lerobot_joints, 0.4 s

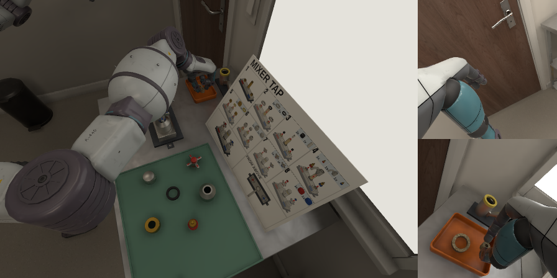R joints 133 32 -96 87 63 -69 65, 921 -70 54, 1 1 -100, 100 -4 1, 4, tips 22 41 153, 24 76 155, 9 55 83. L joints 90 67 -19 108 69 -96 24, 706 476 205, 0 0 -100, -100 0 0, 119, tips 22 14 152, 30 -130 154, 6 -130 154. Torso joints 282. Base. Camera 691 -611 618, 23 47 -85, 91 -41 2
{"right_j1.pos": 133.0, "right_j2.pos": 31.6, "right_j3.pos": -95.9, "right_j4.pos": 87.4, "right_j5.pos": 62.6, "right_j6.pos": -69.1, "right_j7.pos": 64.9, "right_grip.pos": 3, "right_thumb_x.pos": 21.6, "right_thumb_y.pos": 40.9, "right_thumb_z.pos": 153.2, "right_index_x.pos": 23.6, "right_index_y.pos": 76.1, "right_index_z.pos": 154.8, "right_middle_x.pos": 8.7, "right_middle_y.pos": 54.6, "right_middle_z.pos": 83.1, "left_j1.pos": 90.0, "left_j2.pos": 66.9, "left_j3.pos": -18.9, "left_j4.pos": 108.2, "left_j5.pos": 68.8, "left_j6.pos": -96.2, "left_j7.pos": 24.3, "left_grip.pos": 100, "left_thumb_x.pos": 21.5, "left_thumb_y.pos": 13.7, "left_thumb_z.pos": 151.9, "left_index_x.pos": 29.9, "left_index_y.pos": -129.7, "left_index_z.pos": 153.6, "left_middle_x.pos": 5.8, "left_middle_y.pos": -130.2, "left_middle_z.pos": 154.5, "t1.pos": 281.9, "forward.pos": 0.0, "left.pos": 0.0, "turn_left.pos": 0.0}

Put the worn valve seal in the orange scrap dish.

{"right_j1.pos": 132.8, "right_j2.pos": 31.6, "right_j3.pos": -97.4, "right_j4.pos": 87.8, "right_j5.pos": 61.7, "right_j6.pos": -67.6, "right_j7.pos": 66.3, "right_grip.pos": 0, "right_thumb_x.pos": 22.0, "right_thumb_y.pos": 45.7, "right_thumb_z.pos": 152.1, "right_index_x.pos": 24.7, "right_index_y.pos": 71.2, "right_index_z.pos": 153.5, "right_middle_x.pos": 8.7, "right_middle_y.pos": 54.7, "right_middle_z.pos": 82.6, "left_j1.pos": 91.2, "left_j2.pos": 66.6, "left_j3.pos": -18.9, "left_j4.pos": 108.0, "left_j5.pos": 68.9, "left_j6.pos": -97.0, "left_j7.pos": 24.2, "left_grip.pos": 100, "left_thumb_x.pos": 21.5, "left_thumb_y.pos": 13.7, "left_thumb_z.pos": 151.9, "left_index_x.pos": 29.9, "left_index_y.pos": -129.7, "left_index_z.pos": 153.6, "left_middle_x.pos": 5.8, "left_middle_y.pos": -130.2, "left_middle_z.pos": 154.5, "t1.pos": 275.2, "forward.pos": -0.1, "left.pos": 0.0, "turn_left.pos": 0.0}
